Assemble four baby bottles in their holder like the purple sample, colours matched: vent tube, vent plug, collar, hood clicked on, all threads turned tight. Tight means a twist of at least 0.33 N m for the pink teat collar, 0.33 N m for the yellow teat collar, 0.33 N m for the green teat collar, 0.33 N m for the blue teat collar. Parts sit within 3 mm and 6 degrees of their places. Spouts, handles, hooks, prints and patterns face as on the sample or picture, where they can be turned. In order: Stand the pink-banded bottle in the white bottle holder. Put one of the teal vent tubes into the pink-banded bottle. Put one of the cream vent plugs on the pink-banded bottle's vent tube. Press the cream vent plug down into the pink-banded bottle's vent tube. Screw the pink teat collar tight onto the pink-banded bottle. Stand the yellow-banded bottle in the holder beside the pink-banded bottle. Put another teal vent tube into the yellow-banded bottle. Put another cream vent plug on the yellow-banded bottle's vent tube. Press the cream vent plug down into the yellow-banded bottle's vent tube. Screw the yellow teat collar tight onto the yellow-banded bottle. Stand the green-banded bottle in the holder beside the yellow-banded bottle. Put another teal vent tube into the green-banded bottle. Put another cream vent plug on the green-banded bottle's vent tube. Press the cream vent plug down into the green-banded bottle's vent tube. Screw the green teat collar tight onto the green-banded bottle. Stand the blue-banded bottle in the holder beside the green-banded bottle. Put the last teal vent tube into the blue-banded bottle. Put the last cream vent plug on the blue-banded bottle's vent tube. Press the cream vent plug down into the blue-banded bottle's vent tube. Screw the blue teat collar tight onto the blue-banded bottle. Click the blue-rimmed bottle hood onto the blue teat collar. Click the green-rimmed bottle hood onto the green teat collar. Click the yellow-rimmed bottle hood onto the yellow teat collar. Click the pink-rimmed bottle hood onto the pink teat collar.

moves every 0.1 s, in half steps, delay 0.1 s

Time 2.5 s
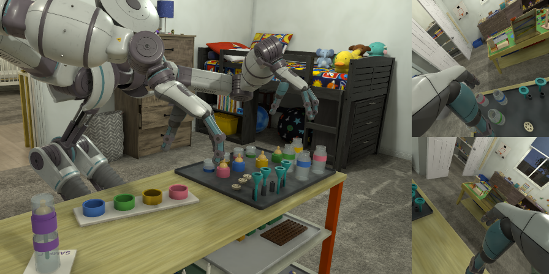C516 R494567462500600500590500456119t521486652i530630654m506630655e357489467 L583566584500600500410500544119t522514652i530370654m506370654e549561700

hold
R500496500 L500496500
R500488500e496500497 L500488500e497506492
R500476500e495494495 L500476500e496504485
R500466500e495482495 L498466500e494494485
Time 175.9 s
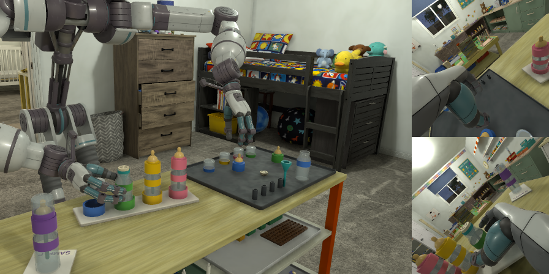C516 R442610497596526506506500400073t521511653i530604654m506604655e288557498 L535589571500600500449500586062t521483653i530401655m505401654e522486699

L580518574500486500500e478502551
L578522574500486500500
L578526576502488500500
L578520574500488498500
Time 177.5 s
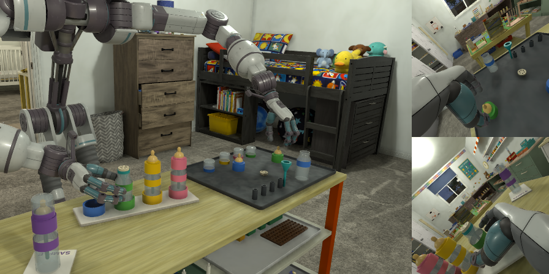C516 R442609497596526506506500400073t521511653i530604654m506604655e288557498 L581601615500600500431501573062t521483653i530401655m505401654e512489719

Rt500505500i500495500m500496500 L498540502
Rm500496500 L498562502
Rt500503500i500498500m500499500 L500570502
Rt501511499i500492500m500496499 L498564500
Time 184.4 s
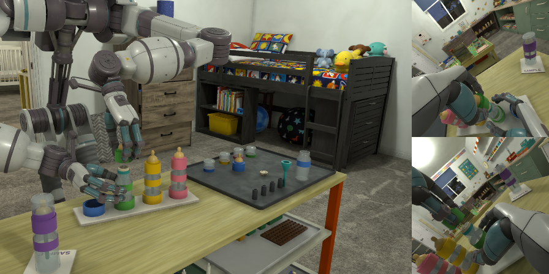C516 R442609497596526506506500400062t521517653i530600654m506600654e288557498 L444582498500600500430500572038t522472653i530415654m506412654e510510596

L500502500500498500500e489562517
Le490550515
hold
hold
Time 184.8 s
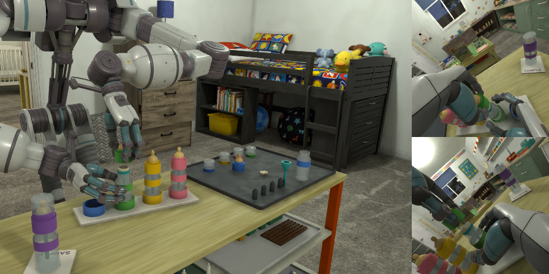C516 R442609497596526506506500400062t521517653i530600654m506600654e288557498 L444582498500600500430500571038t522472653i530415654m506412654e508524599

hold
hold
Rt500504500i500497500m500497500 L498516498
Rt500506500i500495500m500495500 L498530498
L498538500
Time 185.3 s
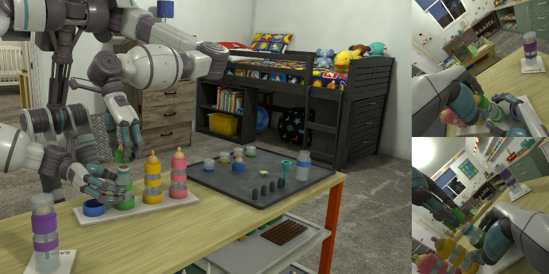C516 R442609497596526506506500400060t521518653i530598654m506598654e288557498 L444584498500600500430500571038t522472653i530415654m506412654e507525599

Rt500504500i500495500m500495500 L500532500
Rt500504500i500495500m500495500 L500530500
Ri500495500m500495500 L500526500500504500500
Rt500504500i500495500m500495500 L500518502500522500500e512492516
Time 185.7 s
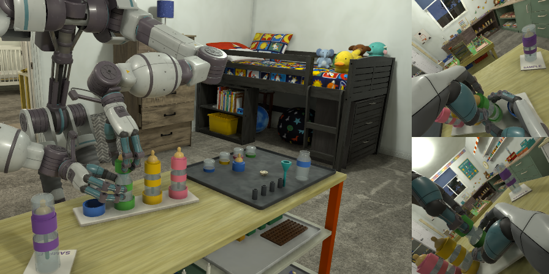C516 R442609497596526506506500400048t521524653i529592654m506592654e288557498 L444591498500600500430500571038t522472653i530415654m506412654e506529600

Rt500499500i501500500m500501500 L500506502498544500500e528472530
Rt501513498i500493499m500497499 L499504504500570502500
Rt502527494i500484497m500492498 L499504506500592502500e548446556
Rt503536489i499477494m500488496 L499504506500598502500
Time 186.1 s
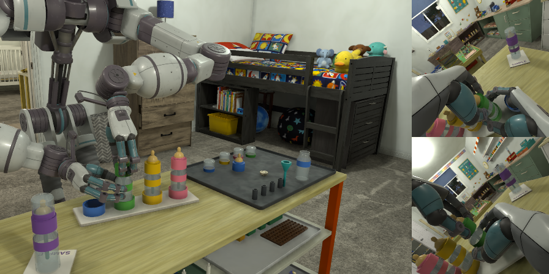C516 R442609497596526506506500400045t522525653i530590655m506591654e288557498 L443592498501600500462500592038t522472653i530415654m506412654e513520608

Rt503534490 L501504506500594502500
Rt503535489i500476493m501486496 L501504504499582504500e524428514
L502504502501570504500t502465489m501513496
L502502502501564504500
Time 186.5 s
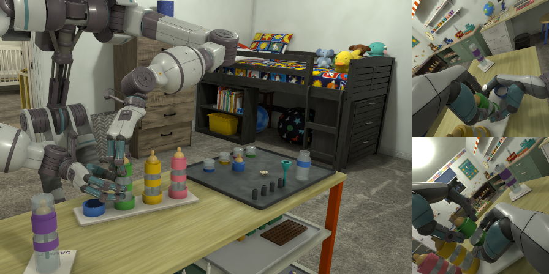C516 R442609498596526506506500400042t521527653i530589654m505590654e288557498 L443592499502600500519500598038t522472653i530415654m506412654e518509612

L502502502502560502500e498424471
L504502501500554502500
L504502499500550502500
L504502501502550502500e496544499
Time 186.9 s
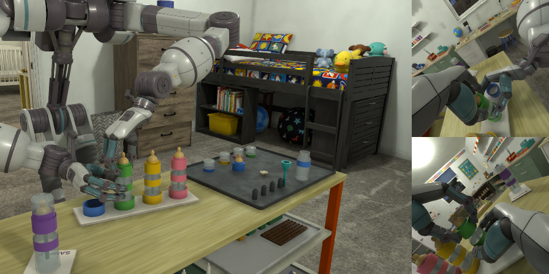C516 R442610497596526506506500400042t522527653i530589654m506590654e288557498 L443592500501600499562500578038t522472653i530415654m506412654e518495607

L504502503502552500500
L504504503502558500500
L504502501502566500500
L502504500502572500500
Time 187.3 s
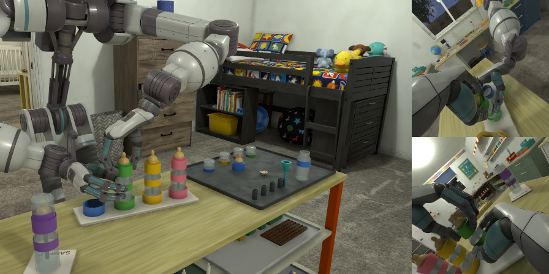C516 R442609497596526506506500400042t522527653i530589654m506590654e288557498 L444592500501600499585500553038t522472653i530415654m506412654e517504607

L502504498502586500500e458532439
L504504499502598500500
L504504499502604500500e437506408
L502502498502604498500
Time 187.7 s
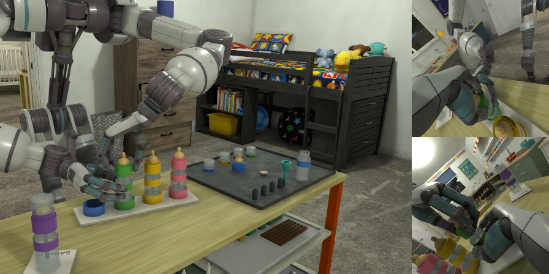C516 R442610497596526506506500400042t522527653i530589654m506590654e288557498 L445592500499600499599500485038t522472653i530415654m506412654e506512591

L503502496502606498500e429486405
L501504496502606498500
L501502496501604496500e433476419
L501502496501600496500
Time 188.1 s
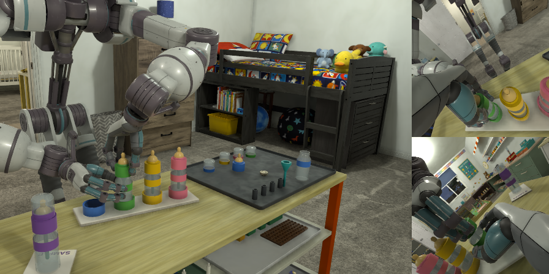C516 R442610497596526506506500400042t522527653i530589654m506590654e288557498 L446592500499600499568500427038t522472653i530415654m506412654e496511578

L501502496503582496500e453474451
L500502498502558498500
L500502500502532498500
hold
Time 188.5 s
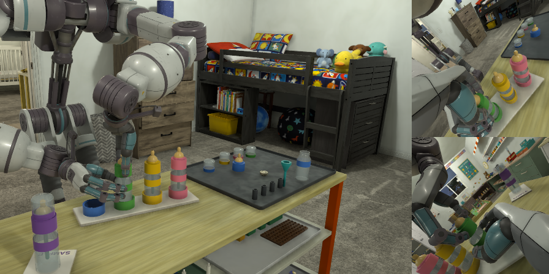C516 R442609497596526506506500400042t522527653i531589654m506590654e288557498 L446592499499600500516500401038t522472653i530415654m506412654e487506568

L500502500500502498500
hold
Lt501475494i499516496m500509497
Lt500493499i500505499m500503499
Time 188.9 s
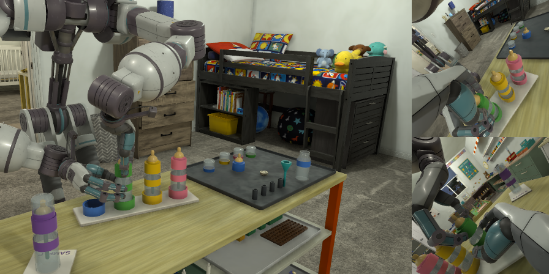C516 R442609497596526506506500400042t522527653i531589654m506590654e288557498 L446592499500600500511500401038t522472653i530415654m506412654e486506567

L500502500500498500500t500501500i500499500m500499500
hold
Li500499500m500499500
L500500500500498500500t500500499m500499500
L500500500500494500500t500503500i500497500m500497500
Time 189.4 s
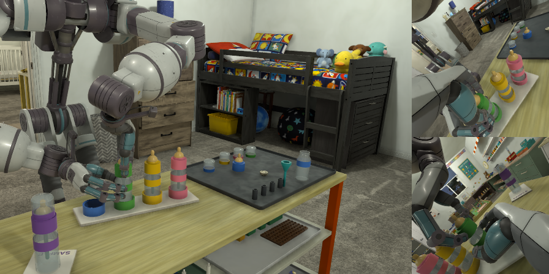C516 R442609497596526506506500400042t522527653i531589654m506590654e288556498 L446592499500600500513500401043t522474653i530412654m505410654e487506567

L500500502500480500500t500507500i500492500m500492500
L500502502500460500500i499491500e516510514
Rt504535490 L499502504500432500500t500503500i499495500m500497500
L497500504500410500500m500501500e547520549
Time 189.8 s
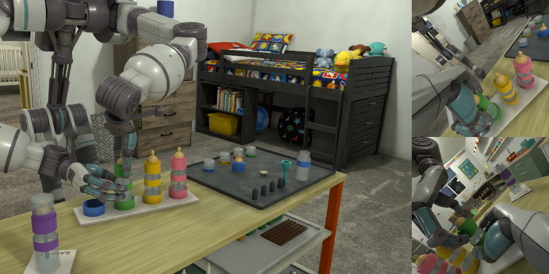C516 R442609497596526506506500400042t522527653i531589654m506590654e288557498 L446593499501600500541499409057t521480653i530404654m505403654e490508571

L499498504500398502500t500499500
L497498504500396502500e565518578
L497500504500396502500
L498498502498396502500e567506593
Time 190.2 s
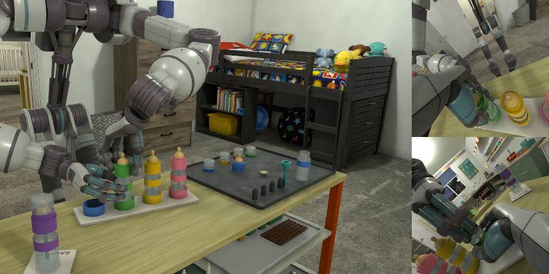C516 R442609497596526506506500400042t522527653i531589654m506590654e288557498 L445593500502600501592499461055t521480653i529404654m505404654e502512586

L496500501497396504500
L496496501497400504500e558488587
L496498501497410504500
L496496499498420502500
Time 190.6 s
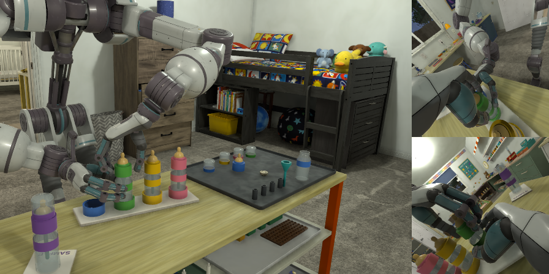C516 R442609497596526506506500400042t522527653i531589654m506590654e288557498 L445593500501600501597499524055t521479653i529404654m505404654e512511599

L494498497498428502500e527448534
L496498497496438501500e518428515
L498498498496448499500
L496500499498452500500e507466507
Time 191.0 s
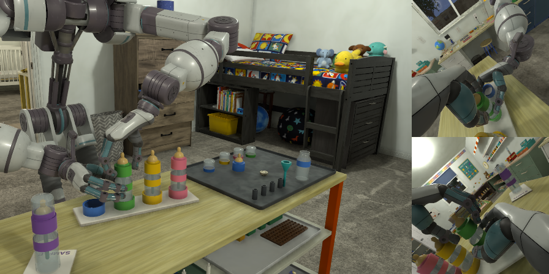C516 R442609497597526506506500400042t522527653i531589654m506590654e288556498 L444593500501600501571499571055t521479653i529405654m505404654e518497606

L496500501500450502500e509518522
L496500501500446502500e508570540
L498500500498442500500e502592541
L501498496498440498500
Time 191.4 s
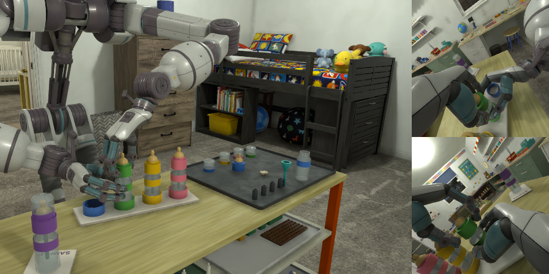C516 R442609497596526506506500400042t522527653i531589654m506590654e288557498 L443593500499600501543499590055t521479653i529405654m505404654e519502611

L501498496498434498500
L499500494498424498500
L499502496498414498500e469572479
L501500496501404496500
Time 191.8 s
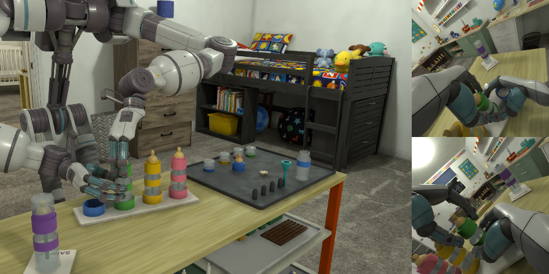C516 R442609497596526506506500400042t522527653i531589654m506590654e288557498 L443593499498600500485499599055t521479653i529405654m505404654e515522613

L501498496501406496500e450560444
L499500496501420496500
L499500496501442496500
L498500500501470496500e476514470
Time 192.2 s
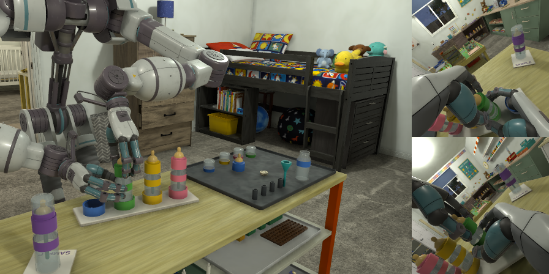C516 R442609497596526506506500400042t522527653i531589654m506590654e288557498 L444593498498600500436499577055t521479653i529405654m505404654e508531605

hold
hold
hold
L500500500500502500500t500498500i500502500m500502500
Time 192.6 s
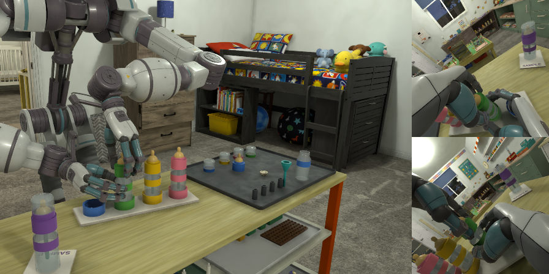C516 R442609497596526506506500400042t522527653i531589654m506590654e288557498 L444593498500600500430500571055t521479653i529405654m505404654e505533602

L500500500500506500500t500496500i500505500m500504500
L502500500500508500500t500496500m500504500
L500500500500510500500t500496500i500505500m500504500
L500500500500512500500t500497500i500504500m500504500
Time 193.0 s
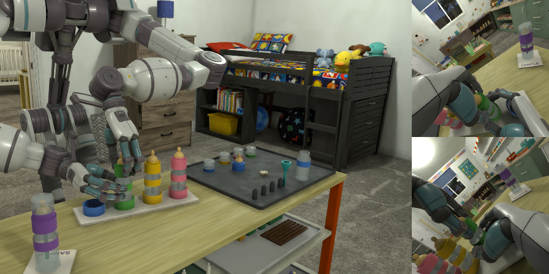C516 R442609497596526506506500400042t522527653i531589654m506590654e288557498 L444593498500600500434500575046t522476653i529410654m505409654e506532603

L500500500500516500500t500497500i500504500m500504500
L500500502500528500500t500501500i500505500m500504500
L499500504500546500500t499500500i501500500m500499500e528470530
L499502504500572502500t500486497i500508498m501503499
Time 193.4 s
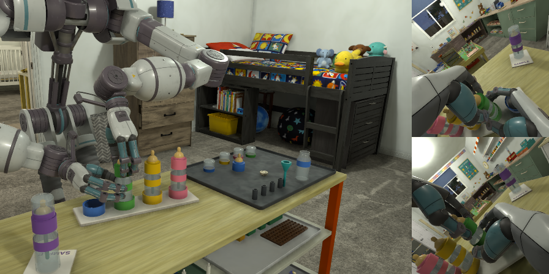C516 R442609497596526506506500400042t522526653i531589654m506589654e288557498 L444593498501600500447500585043t522476653i529413655m505412654e508531605

L499502504500592502500t501472494i500516496m501507498e546438547
L499500506500594502500t503464489i499522493m501511496
L499500506501588504500t503466490
L501500504501578504500t503465489i499524493m500513496e522428503
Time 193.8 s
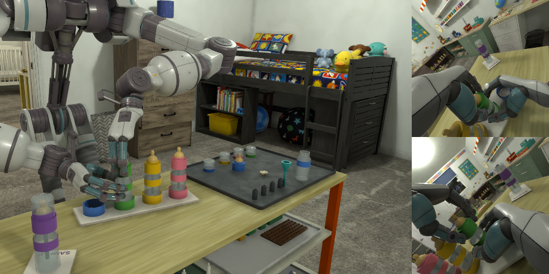C516 R442609497596526506506500400042t522526653i531589654m506589654e288557498 L443593499501600501514499599039t521472653i530413654m506412654e517516614

L502498502499564504500
L502498500499556504500e505428479
L504498501500554502500
L504498501500552502500
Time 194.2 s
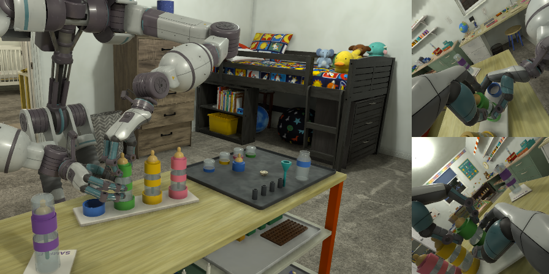C516 R442609497597526505506500400042t522526653i531589654m506589654e288557498 L444593500501600500555500583039t521472653i529413654m505412654e519501610

L502502500502552502500
L502500500502552502500e491546495
L500498502500552502500
L502500502500560500500
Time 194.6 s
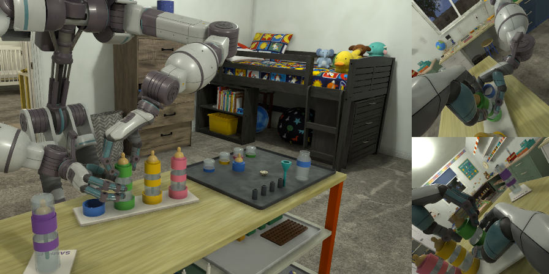C516 R442610497596526506506500400042t523526653i531589654m506589654e288557498 L444593500500600500580500561039t521472653i529413654m505412654e518504609

L502498500500572500500
L502502500502582500500
L502502500502592500500e452518426
L502500498502600498500
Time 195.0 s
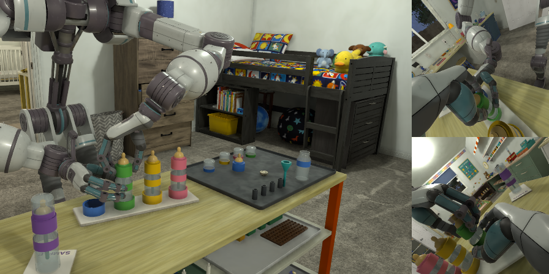C516 R442609497596526506506500400042t522526653i531589654m506589654e288557498 L445593500500600499599500511039t521472653i529413654m505412654e512514602

L502498498502604498500e437492404
L502502500502604498500
L502498498502604498500e432480411
Rt503537489i498477494m500488497 L503498496503604496500
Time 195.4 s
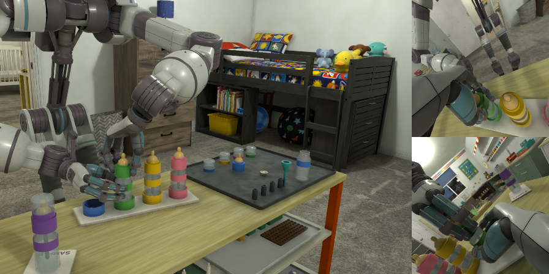C516 R442610497596526506506500400042t522526653i531589654m506589654e288557498 L445593500499600499580500440039t521472653i529413654m505412654e501514584

L501498496503604496500e436470426
L500502498503600496500
L501498496501582496500e462470458
L500498498501558496500
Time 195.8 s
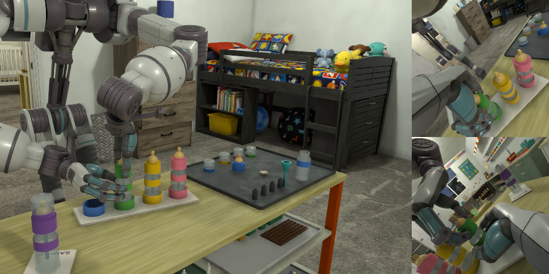C516 R442609497596526506506500400042t522526653i529589654m506589654e288557498 L446593499499600500514500401039t521472653i529413654m505412654e487508568

L502496500501530496500
hold
L502498500500502498500t504465489
hold
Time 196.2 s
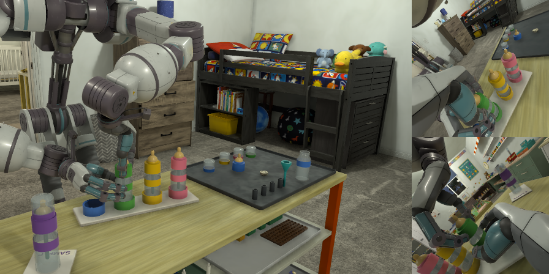C516 R442609497596526506506500400042t522526653i529589654m506589654e288557498 L446593499500600500500500400039t521472653i529413654m505412654e485506567

hold
Lt503475494i500517496m501509498
L500498502500498500500t501493499i500505499m500503499
Lt500501500i500499500m500499500
L502498500500498500500
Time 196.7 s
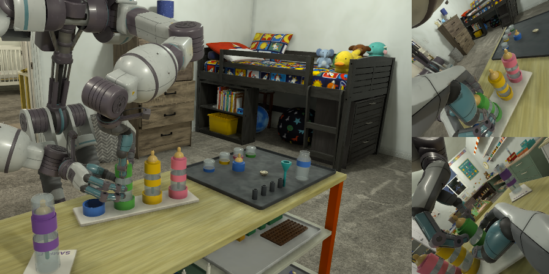C516 R442609497596526506506500400042t522526653i529589654m506589654e288557498 L446593499500600500501500400041t521474653i530413654m505412654e485506567

Li500499500m500499500
Rt502536489m501488497 L500500500500496500500t500499500i500499500m500499500
L500500502500482500500t500502500i500497500m500496500
L500500502500466500500t500506500i500493500m500492500
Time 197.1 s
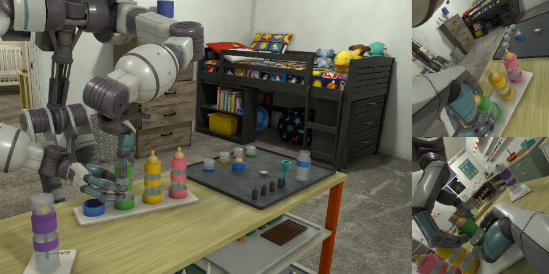C516 R442609497596526506506500400042t522526653i529589654m506589654e288557498 L446593499500600500504500400044t521475653i530411654m505410654e485507567

L502500502500440500500t500506500m501494500e525514524
L499500504500416500500t500504500i500497500m501498500
L499502504500406502500t501500500e549524554
L499502504500404502500t500499500
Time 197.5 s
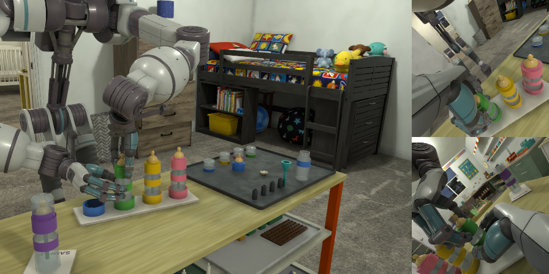C516 R442609497596526506506500400042t522526653i529589654m506589654e288557498 L445593500501600500558500418055t521481653i530405655m506405654e493511575

L498498502500402502500e560518573
L495500503500402502500
L496500501498404502500e564510588
L498500502498404502500
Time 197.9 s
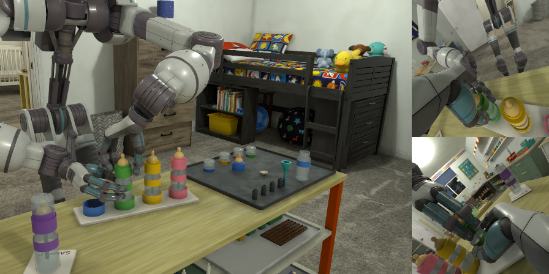C516 R442609497596526506506500400042t522526653i529589654m506589654e288556498 L445593500501600501597499475054t521480653i530405655m506405654e505514590

L496498501498404502500e556494587
L496498499498406502500
L496498499496416501500e541474565
L496500499495428503500e532462545
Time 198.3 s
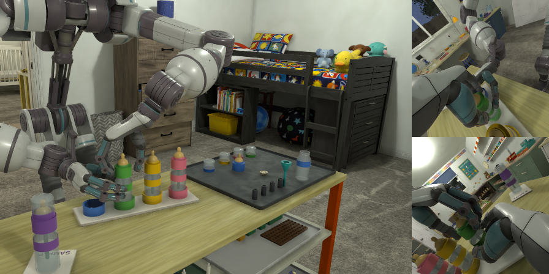C516 R442609497596526506506500400042t522526653i529589654m506589654e288556498 L444593500501600502594498535054t521480653i530405655m506405654e513512602

L496498499496436501500e525444526
L496498499498440502500e517458519
L494500499498444502500e510504526
L496502499498446500500e505556537
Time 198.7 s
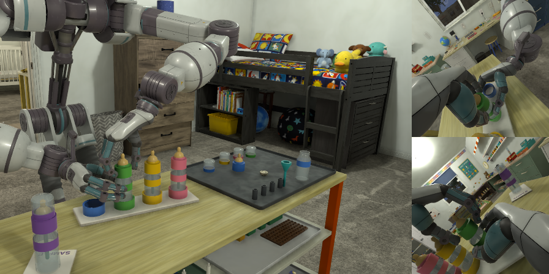C516 R442609497596526506506500400042t522526653i529589654m506589654e288557498 L443593500500600501568499574054t521480653i530405655m506405654e518503609

L498500500498442500500e495598546
L498502498498436500500e486608540
L501500496498430498500
L499498496498422498500
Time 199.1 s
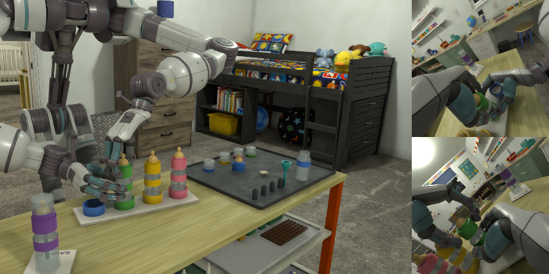C516 R442609497596526506506500400042t522526653i529589654m506589654e288556498 L444593500499600501523499597054t521480653i530405655m506405654e516523618

L497500493498414498500
L499502494499408496500e456568467
L501500494501404496500
L499498496501414496500e448550444
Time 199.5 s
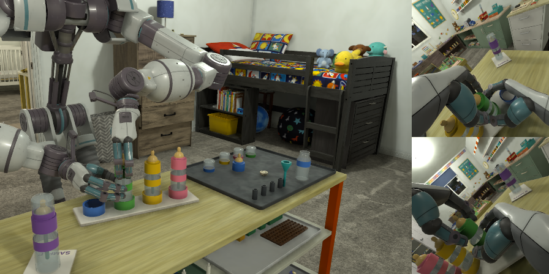C516 R442609497596526506506500400042t522526653i529589654m506589654e288556498 L444593499499600500467499594054t521480653i530405655m506405654e511534615

L496500497501430496500e455528445
L498498498501456496500e474504458
L500500500501482496500
hold
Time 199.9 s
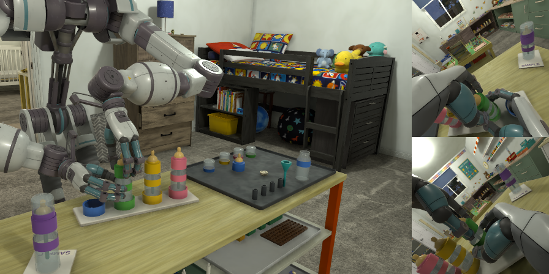C516 R442609497596526506506500400042t522526653i529589654m506589654e288556498 L444593498499600500430499571054t521480653i530405655m506405654e502541606

hold
L500500500500504498500t500499500m500501500
L500500498500506500500t500496500i500504500m500504500
L500500500500508500500t500495500i500505500m500505500
